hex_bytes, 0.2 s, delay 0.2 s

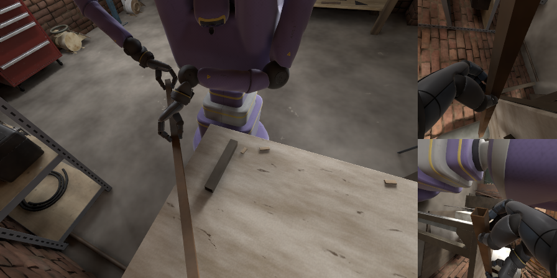R -221 502 674, 17 69 -71, 97 -1 22, 17, tips 17 25 105, 26 58 107, 7 58 107. L -164 504 399, 17 72 -67, 97 -1 24, 18, tips 17 -22 106, 26 -55 106, 7 -55 106. Camera 587, -7 80 60, 100 9 0

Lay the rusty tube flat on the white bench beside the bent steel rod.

7269278F979480F7A8F6F8008008008008008008008008007109CF8E97AB80A796F78800800800800800800800800800
